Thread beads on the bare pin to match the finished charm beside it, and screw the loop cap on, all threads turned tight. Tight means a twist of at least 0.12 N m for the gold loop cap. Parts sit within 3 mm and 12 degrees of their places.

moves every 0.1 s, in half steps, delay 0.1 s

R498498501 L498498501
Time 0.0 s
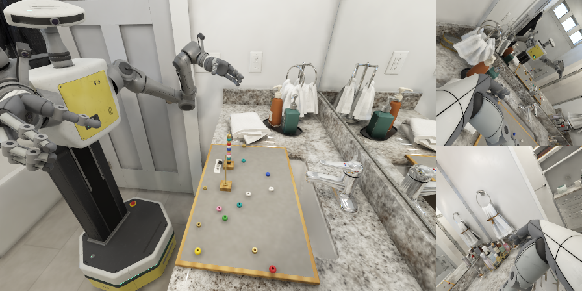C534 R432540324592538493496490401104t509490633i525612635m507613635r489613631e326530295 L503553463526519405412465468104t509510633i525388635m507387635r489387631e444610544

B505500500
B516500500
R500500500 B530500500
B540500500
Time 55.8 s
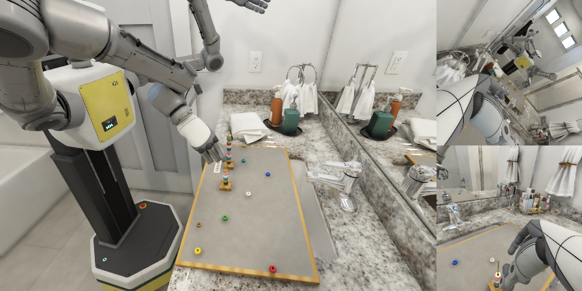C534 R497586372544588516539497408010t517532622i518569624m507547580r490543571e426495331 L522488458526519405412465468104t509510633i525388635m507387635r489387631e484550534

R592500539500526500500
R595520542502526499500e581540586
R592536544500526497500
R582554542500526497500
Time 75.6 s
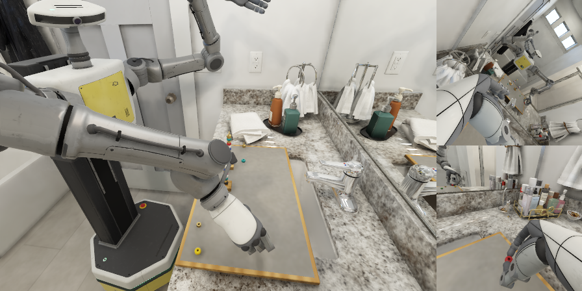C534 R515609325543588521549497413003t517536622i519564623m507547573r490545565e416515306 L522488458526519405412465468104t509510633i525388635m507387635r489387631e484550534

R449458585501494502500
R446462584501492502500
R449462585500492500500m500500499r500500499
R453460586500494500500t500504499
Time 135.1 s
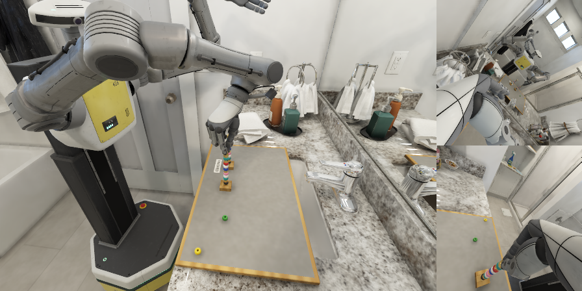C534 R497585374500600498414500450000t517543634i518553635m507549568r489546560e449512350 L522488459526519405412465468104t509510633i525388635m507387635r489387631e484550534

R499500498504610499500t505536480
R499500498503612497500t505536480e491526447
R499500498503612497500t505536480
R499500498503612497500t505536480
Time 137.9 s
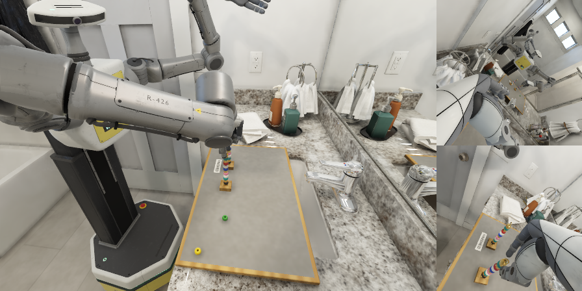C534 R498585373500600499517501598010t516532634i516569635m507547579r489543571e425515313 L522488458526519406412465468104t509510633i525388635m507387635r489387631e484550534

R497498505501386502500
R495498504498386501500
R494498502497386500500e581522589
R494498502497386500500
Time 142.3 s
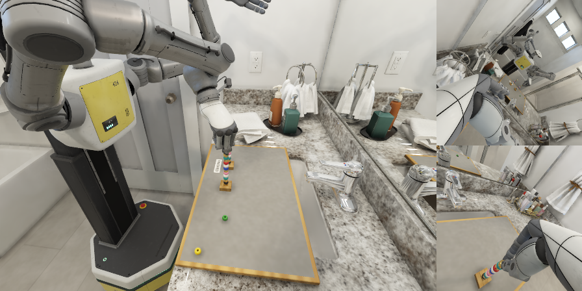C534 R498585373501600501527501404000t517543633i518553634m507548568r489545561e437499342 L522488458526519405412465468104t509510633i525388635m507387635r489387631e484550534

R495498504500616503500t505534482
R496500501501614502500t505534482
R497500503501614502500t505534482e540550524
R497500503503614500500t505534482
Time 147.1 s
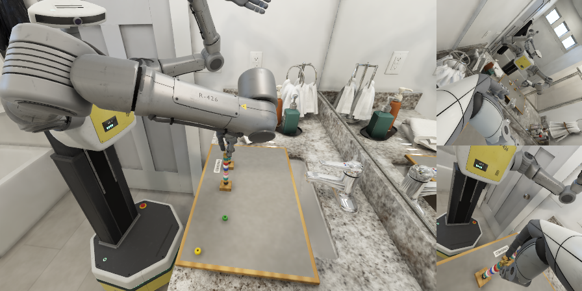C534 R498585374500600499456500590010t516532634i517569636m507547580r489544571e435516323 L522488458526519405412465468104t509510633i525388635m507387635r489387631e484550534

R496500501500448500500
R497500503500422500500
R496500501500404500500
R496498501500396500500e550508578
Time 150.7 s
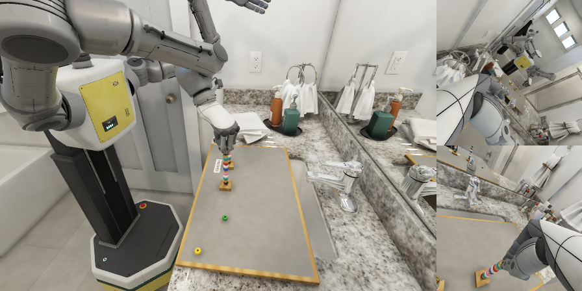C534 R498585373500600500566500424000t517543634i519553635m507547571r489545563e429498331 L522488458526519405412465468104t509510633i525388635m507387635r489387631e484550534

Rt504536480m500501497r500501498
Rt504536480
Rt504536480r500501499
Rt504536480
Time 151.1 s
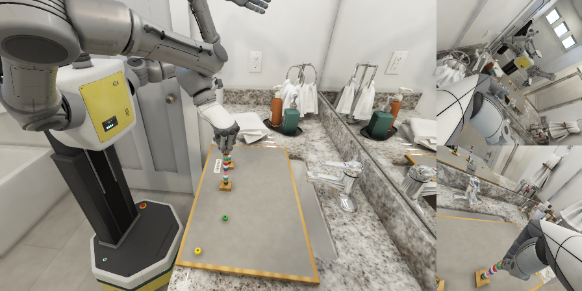C534 R498585373500600500566500424000t517543634i519553635m507548568r489546561e429498331 L522488458526519405412465468104t509510633i525388635m507387635r489387631e484550534

Rt504536480
Rt504536480
R497498500500504500500t504536480
R496498501500526500500t504536480
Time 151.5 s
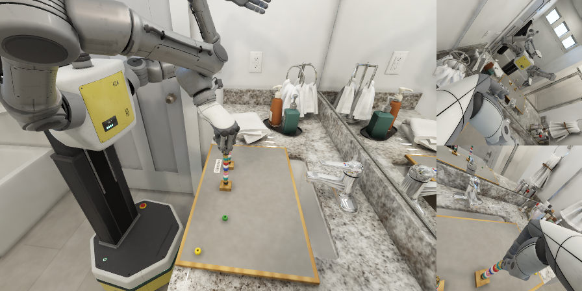C534 R498585373501600500565500424000t517543634i519553635m507548568r489546560e430498331 L522488458526519405412465468104t509510633i525388635m507387635r489387631e484550534

R496498501501554502500t505536480
R496498501501576502500t505536481
R497498503500588503500t505535481
R496498501500588503500t505536481i507467480e546520555
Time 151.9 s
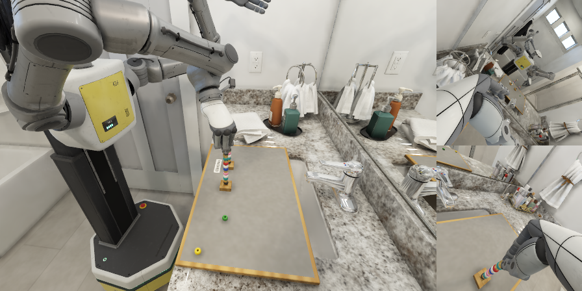C534 R498585373501600500521500402000t517543634i519553635m507548568r489546560e437500341 L522488458526519405412465468104t509510633i525388635m507387635r489387631e484550534

R496498501501580502500t505536480
R496498501500566500500t505536480
R496498498500552500500t505536480
R497498500503530500500t505536481
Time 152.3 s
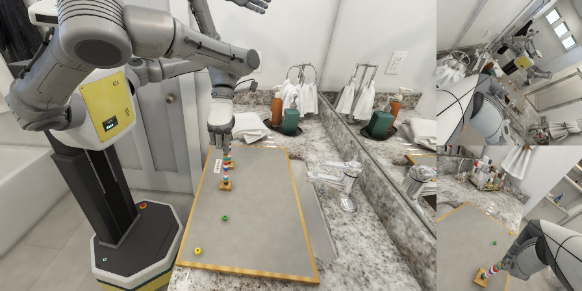C534 R497585373500600499473499404000t517543634i519552634m507548568r489546560e443504347 L522488458526519405412465468104t509510633i525388635m507387635r489387631e484550534

R497498500503512500500t505536480
Rt505536480
Rt505536480
Rt504528487i505475487
Rt501510497i501491497
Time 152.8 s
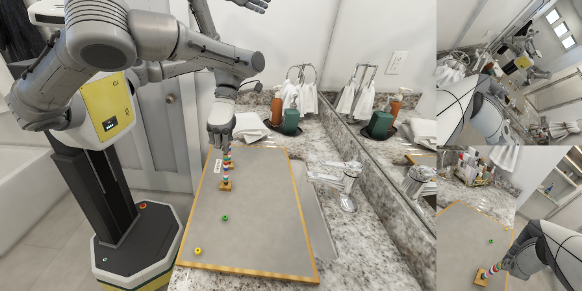C534 R497585373500600500468500405000t517543634i519552634m507548568r489546560e444504348 L522488458526519405412465468104t509510633i525388635m507387635r489387631e484550534

Rt500499500i500501500
hold
Ri500501500
Rt500500499i500501500
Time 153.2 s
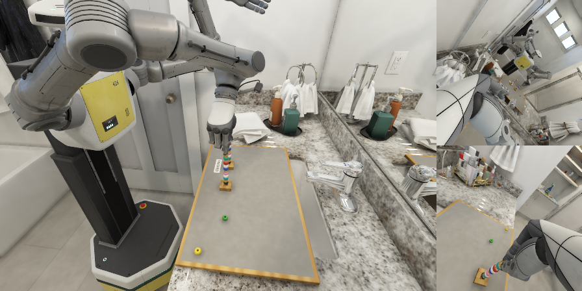C534 R497585373500600500468500405000t517540634i518554635m507548568r489546560e444504347 L522488459526519405412465468104t509510633i525388635m507387635r489387631e484550534

Rt500498499i500502499
Rt499494499i499509499m500499503r500499503
Rt498490500i498515499m500500505r500498506
Rt499493501i498513501m500499504r500497507
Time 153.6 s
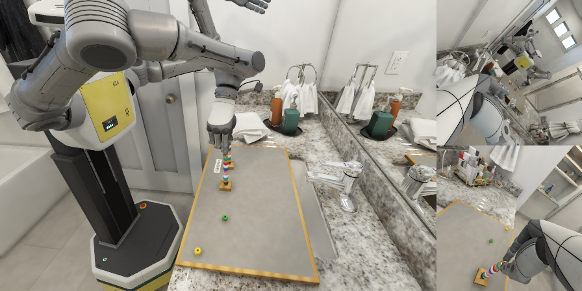C534 R497585373500600500468500405001t516536633i518560634m507548570r489545562e444504347 L522488459526519405412465468104t509510633i525388635m507387635r489387631e484550534

Rt500498501i499506501m500499507r500499506
Rr500500505
Rm500500506r500500503
Ri500499501m500500502r500500502
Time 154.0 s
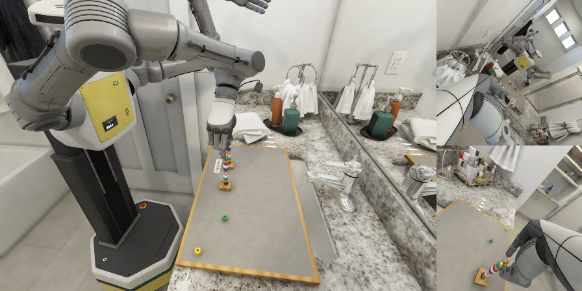C534 R497585373500600500468500405010t516532634i517569635m507547578r489544570e444504347 L522488459526519405412465468104t509510633i525388635m507387635r489387631e484550534

Rm500500502
hold
hold
R497498497500486500500
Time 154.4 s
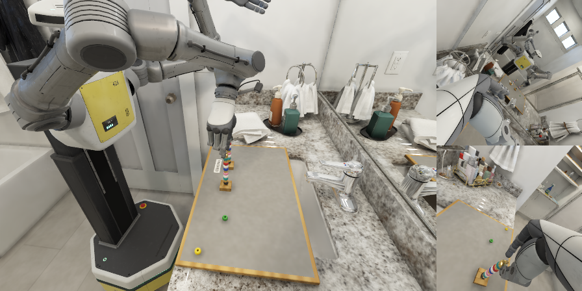C534 R497585373500600500468500405009t516532634i517569636m507547580r489544571e444504347 L522488459526519405412465468104t509510633i525388635m507387635r489387631e484550534

R497498497500472500500t500502500i500497500
R496498498500466500500t501505500i501493500
R497498500500470500500
R497498500500480500500t501504500i501493499
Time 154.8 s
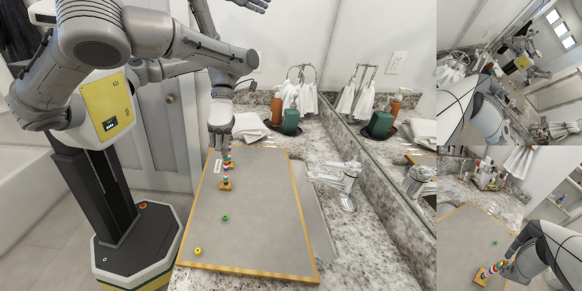C534 R497585373500600500488500401002t516536634i517563636m507547580r489544571e442502345 L522488459526519405412465468104t509510633i525388635m507387635r489387631e484550534

Rt500504500i500494500
Rt500504500i500495500
R497498497t501504500i501495499
Rt501504500
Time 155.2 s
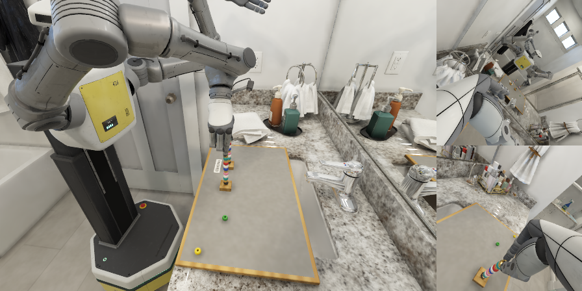C534 R498585373500600500492500400000t517541634i518556636m507547580r489544571e441502345 L522488459526519405412465468104t509510633i525388635m507387635r489387631e484550534

Rt500501500i500499500
Rt501514495i502486495m500500498r500500499
Rt503527488i505472486m500500497r500500497
Rt505536480i508463477m500500496
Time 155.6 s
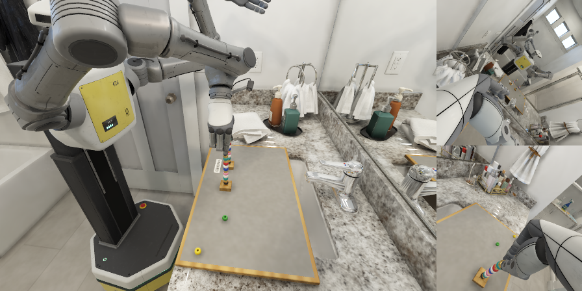C534 R497585373500600500492500400000t517543634i518553635m507547578r489544570e441502345 L522488458526519405412465468104t509510633i525388635m507387635r489387631e484550534

R497498500500504500500t504535480i507465478m500500496r500500497
R497496500502526499500t505536480i508465478m500500497r500500497
R497498500502552499500t504536481m500500497r500500497
R497498500502578499500t504536481m500500497r500500497e528530526
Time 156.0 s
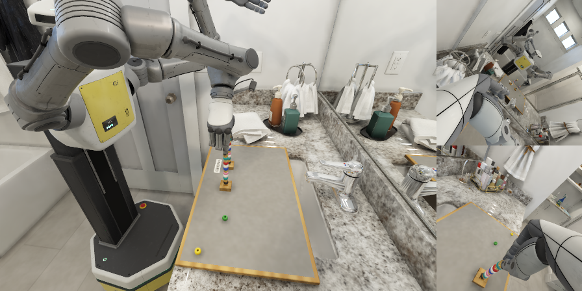C534 R497584373500600500474500404000t517543634i518552635m507547574r489544566e443504347 L522488458526519405412465468104t509510633i525388635m507387635r489387631e484550534

R497500500500596500500t505536480m500500497r500501497
R498500501500602500500t504536480i507467479m500500497r500501497
R498500501502598499500t504536480m500500497r500501497
R497500500502584499500t505536480m500501498r500501498
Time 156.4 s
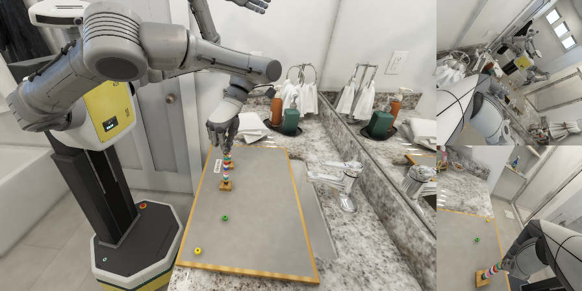C534 R498585374500600499418499443000t517543634i519552635m507547570r489545562e448512349 L522488459526519405412465468104t509510633i525388635m507387635r489387631e484550534

R496500498503566500500t505537480m500501498
R496498498503536500500t505537480m500501499r500502499
R499498498502514499500t505537481i507467480m500501499
Rt503530485i505473485m500501499
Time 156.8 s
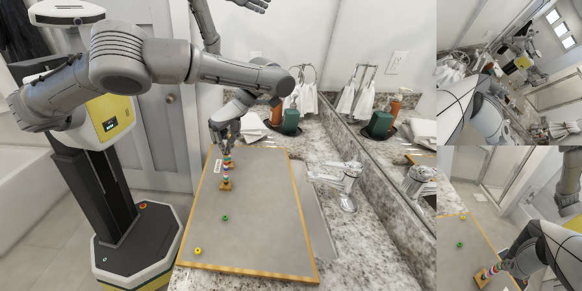C534 R497585374499600499404499471000t517543634i519552634m507548568r489547560e449516347 L522488458526519405412465468104t509510633i525388635m507387635r489387631e484550534

Rt504530486
Rt504534483i506470483
R496498498502504499500t505538480i507467480
R496498498502524499500t505538480e502506496
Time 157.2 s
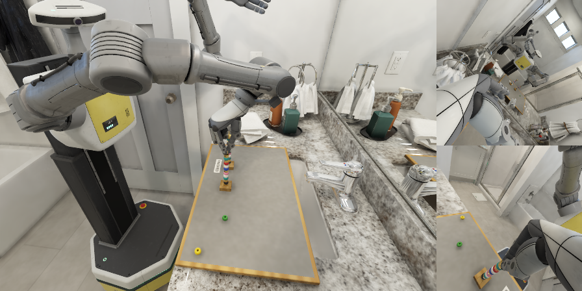C534 R498585374500600499404499472000t517542634i519551634m507549567r489547560e449516347 L522488459526519405412465468104t509510633i525388635m507387635r489387631e484550534

R497498500502550499500t505537480
R499498498502572499500t505537480
R499498498502584499500t505538480
R500498497502584499500t505538480
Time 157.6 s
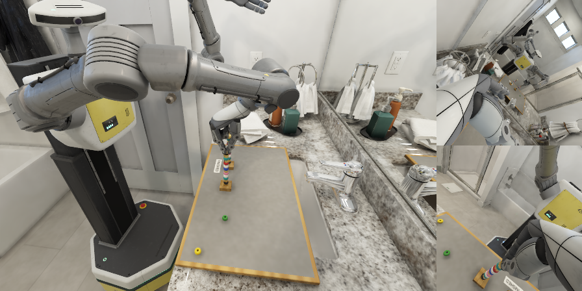C534 R498585374500600499401500517000t517542634i519551634m507549567r489547560e448518341 L522488459526519405412465468104t509510633i525388635m507387635r489387631e484550534

R499498498502576499500t506538480
R499498498502564499500t506538480i507469481e480502462
R499498498502552499500t506539479i506469481
R496498498502532499500t506539479
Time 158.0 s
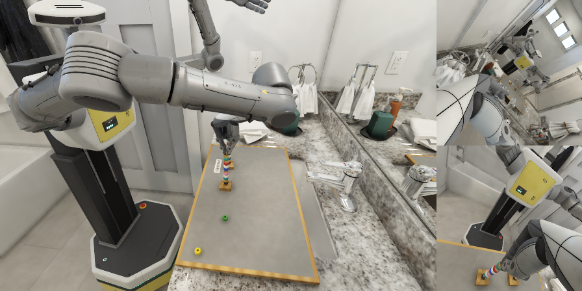C534 R498585374499600499420500560000t517542634i519551634m507549567r489547560e444518333 L522488458526519405412465468104t509510633i525388635m507387635r489387631e484550534

R496498498t506538479
Rt506538479
Rt506538479
Rt504530486i504476487
R497498497499502498500t501511497i501491497
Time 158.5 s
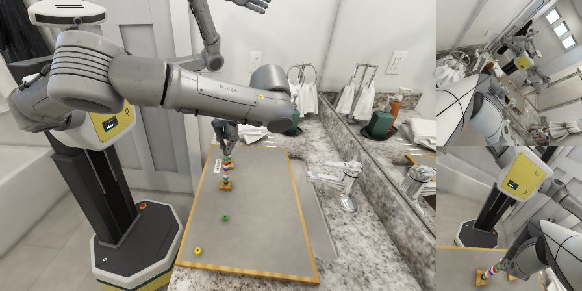C534 R498585374499600500423499564000t517542634i519551634m507549567r489547560e443518331 L522488458526519405412465468104t509510633i525388635m507387635r489387631e484550534

Rt500499500i500501500
hold
Rt500501499
Rt500502499i499502501
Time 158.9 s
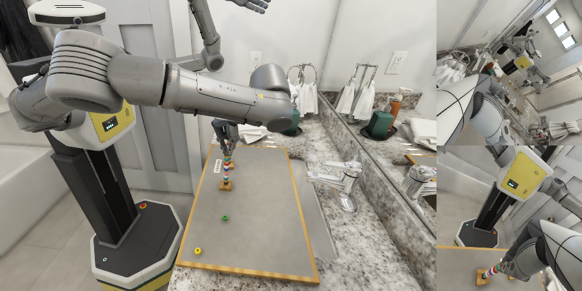C534 R498585374500600500423500564000t516537635i519550634m507549567r489547560e442518331 L522488458526519405412465468104t509510633i525388635m507387635r489387631e484550534

Rt500500499i499505501
Rt499497499i498513500m500499504r500498503
Rt499493499i498520499m500498507r500497507
Rt499492500i498520499m500498508r500497507
Rt499496500i498509501m500500505r500499506
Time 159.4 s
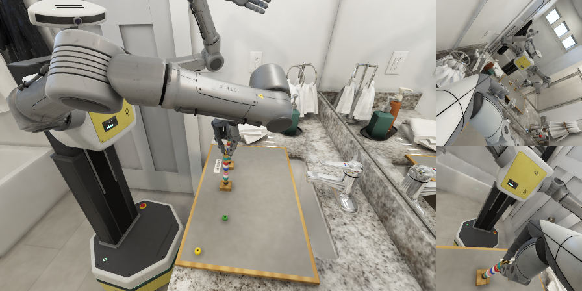C534 R498585374500600500423500564008t516533634i517566634m507547573r489544565e442518331 L522488458526519405412465468104t509510633i525388635m507387635r489387631e484550534

R497498500t500500501i499500501m499501504r500500504
Rt500502501i500496501m500500502r500500503
Rt500502500m500500502
Rm500500502
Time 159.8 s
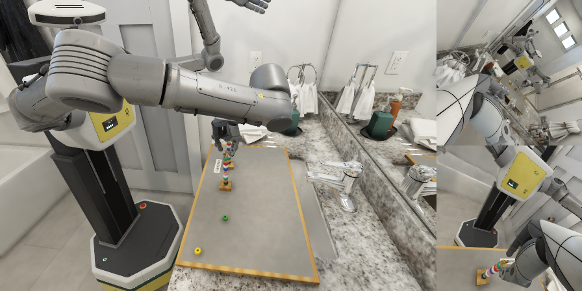C534 R498585374500600500424500564011t515531635i516570636m507547578r489544571e442518331 L522488458526519405412465468104t509510633i525388635m507387635r489387631e484550534

Rm500500502
hold
hold
R496498498500478500500
R496498498500456500500t500501500i500497500
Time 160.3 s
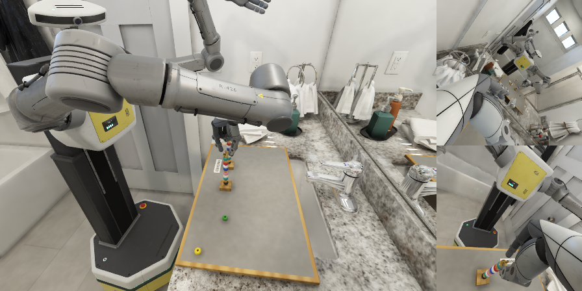C534 R498585374500600500420500560010t516532634i516569636m507547580r489544571e443518332 L522488458526519405412465468104t509510633i525388635m507387635r489387631e484550534

R496498501500448500500t501504500i501494500
R497500503500450500500t501505500i501494500
R496498501500468500500t501504500i501494500
Rt501504500i501494500
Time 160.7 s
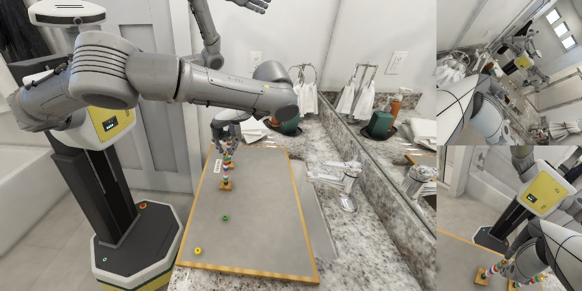C534 R498585374500600500405500532002t516537634i517562636m507547580r489544571e447519338 L522488459526519405412465468104t509510633i525388635m507387635r489387631e484550534

Rt500504500i500494500
Rt500504500i500494499
Rt500504500i500496499
Rt500504500
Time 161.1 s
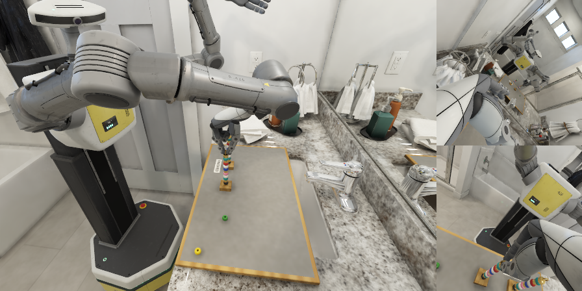C534 R498585374500600500405500531000t517541635i518556636m507547580r489544571e447519338 L522488458526519405412465468104t509510633i525388635m507387635r489387631e484550534

R497500500500502500500t500507497i501492497
R497500500500522500500t501516494i503482493m500500497r500500497
R499498498500544500500t502521491i504477490e490504479
R497498497500562500500t502522490i503477489m500500496r500500497
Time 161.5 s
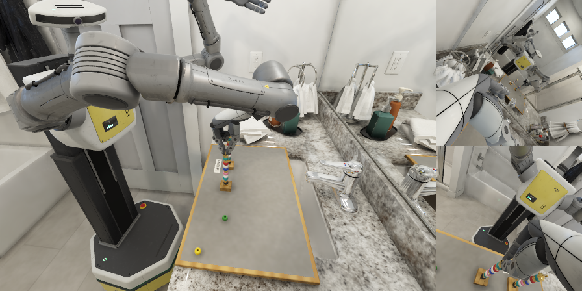C534 R498585374500600499411500545000t517543634i521553635m507547577r489544569e446519336 L522488459526519405412465468104t509510633i525388635m507387635r489387631e484550534

R497498497502572499500t503526488i503475487m500500497r500500497
R497498497502572499500t504530485i505473484m500500497r500500497
R499498496502566499500t505535482i506471482m500500497r500500497e466490458
R500498497502558499500t505538480i506470481m500500497r500501497
